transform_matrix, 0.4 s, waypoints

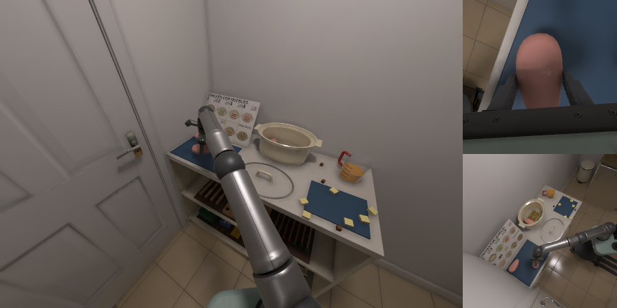R 757 246 92, 14 20 -97, 98 -13 12, 64. Base. Head -5 38. Camera 18 143 614, 78 -7 -62, -9 -100 0
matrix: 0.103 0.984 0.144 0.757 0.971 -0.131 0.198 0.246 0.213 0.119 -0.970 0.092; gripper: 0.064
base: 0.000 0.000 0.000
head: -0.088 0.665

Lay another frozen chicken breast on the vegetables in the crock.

matrix: -0.539 0.823 0.180 0.760 0.842 0.522 0.133 0.164 0.015 0.224 -0.975 0.146; gripper: 0.058
head: -0.086 0.662
